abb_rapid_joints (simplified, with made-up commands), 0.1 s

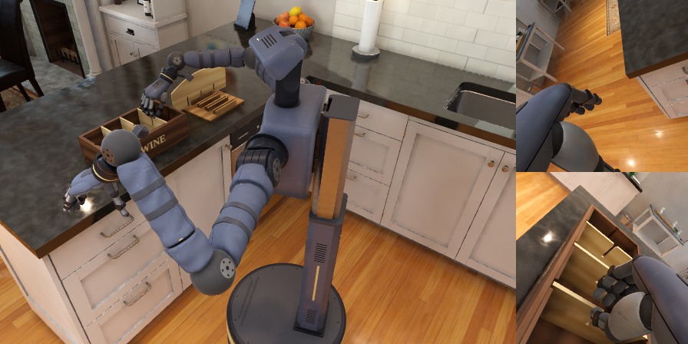R joints 92 52 -91 83 120 -52 -45, 619 -204 1037, 12 13 -98, 41 89 17, 10, tips 15 39 122, 23 64 123, 4 64 126, -12 70 122, -28 72 109. L joints -15 83 65 110 91 -104 14, 369 487 1218, 0 0 -100, -100 0 0, 96, tips 15 12 123, 21 -106 124, 4 -106 125, -13 -107 122, -28 -104 102. Torso joints 697. Base. Camera -163 1043 1860, 22 -76 -62, -96 -28 1
T_ROB_R: MoveAbsJ [92.4,51.7,-90.9,82.5,119.8,-52.4,-44.6], v10, fine, tool0;
T_ROB_R: g_MoveTo 9.8;
T_ROB_R: Set_thumb [15.2,39.2,122.4];
T_ROB_R: Set_index [22.7,63.5,123.1];
T_ROB_R: Set_middle [3.7,64.4,126.2];
T_ROB_R: Set_ring [-12.5,69.8,121.8];
T_ROB_R: Set_little [-27.8,71.9,109.2];
T_ROB_L: MoveAbsJ [-14.8,83.1,65.5,109.7,90.5,-104.1,13.8], v10, fine, tool0;
T_ROB_L: g_MoveTo 96.0;
T_ROB_L: Set_thumb [15.0,12.0,123.1];
T_ROB_L: Set_index [21.1,-105.6,124.2];
T_ROB_L: Set_middle [4.0,-106.2,125.3];
T_ROB_L: Set_ring [-12.6,-106.9,121.5];
T_ROB_L: Set_little [-28.2,-104.4,102.2];
Set_torso [696.9];
Set_base [0.0,0.0,0.0];

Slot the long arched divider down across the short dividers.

T_ROB_R: MoveAbsJ [97.7,51.8,-91.0,81.8,121.3,-56.3,-41.5], v300, fine, tool0;
T_ROB_R: g_MoveTo 19.0;
T_ROB_R: Set_thumb [15.2,31.2,124.4];
T_ROB_R: Set_index [21.7,65.5,125.1];
T_ROB_R: Set_middle [3.7,67.0,126.4];
T_ROB_R: Set_ring [-12.5,65.8,121.8];
T_ROB_R: Set_little [-27.8,67.9,109.2];
T_ROB_L: MoveAbsJ [-14.8,83.1,65.5,109.8,90.5,-104.1,13.8], v10, fine, tool0;
